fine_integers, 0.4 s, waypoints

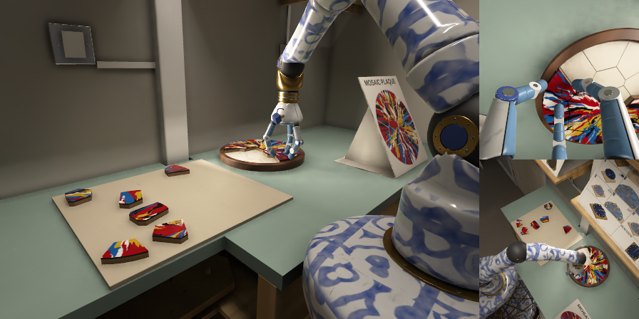R 520 -238 46, 0 1 -100, 98 -18 0, 46, tips 0 -30 147, 27 16 147, -27 16 146. Base. Camera 29 421 294, 68 -66 -32, -69 -72 1
52013,-23785,4587,-24092,-20044,-149,4620,0,-3020,14682,2742,1585,14700,-2728,1559,14647,0,0,0

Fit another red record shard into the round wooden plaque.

52018,-23784,4774,-24091,-20043,-148,5018,0,-3316,14678,2834,1624,14695,-2911,1672,14642,-1,15,-1
